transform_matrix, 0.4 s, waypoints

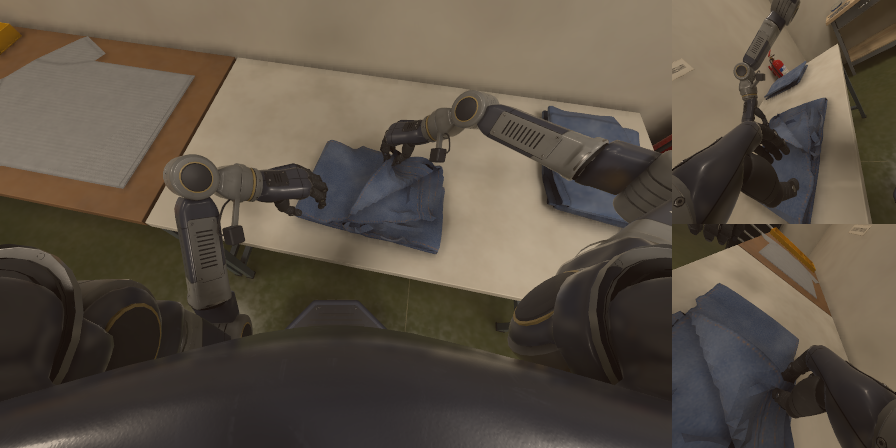R 532 -153 895, 2 4 -100, 44 90 4, 0, tips 19 40 123, 21 55 127, 9 52 127, -12 47 121, -28 88 110. L 352 60 963, 8 -25 -97, -31 91 -26, 36, tips 15 -21 124, 21 -73 126, 4 -72 125, -13 -73 122, -28 -75 109. Base. Head 0 66. Camera 93 -1 1457, 40 0 -91, 0 -100 0
right matrix: -0.899 0.436 0.022 0.532 0.437 0.899 0.035 -0.153 -0.004 0.041 -0.999 0.895; gripper: 0.000; thumb: 0.019 0.040 0.123; index: 0.021 0.055 0.127; middle: 0.009 0.052 0.127; ring: -0.012 0.047 0.121; little: -0.028 0.088 0.110
left matrix: -0.947 -0.312 0.081 0.352 -0.322 0.914 -0.245 0.060 0.002 -0.258 -0.966 0.963; gripper: 0.036; thumb: 0.015 -0.021 0.124; index: 0.021 -0.073 0.126; middle: 0.004 -0.072 0.125; ring: -0.013 -0.073 0.122; little: -0.028 -0.075 0.109
base: 0.000 0.000 0.000
head: 0.000 1.152

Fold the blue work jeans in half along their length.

right matrix: -0.784 0.619 0.043 0.506 0.620 0.783 0.050 -0.174 -0.003 0.066 -0.998 0.917; thumb: 0.020 0.074 0.104; index: 0.019 0.031 0.115; middle: 0.005 0.040 0.119; ring: -0.012 0.048 0.121; little: -0.027 0.089 0.110
left matrix: -0.947 -0.312 0.082 0.352 -0.322 0.914 -0.246 0.060 0.002 -0.259 -0.966 0.963
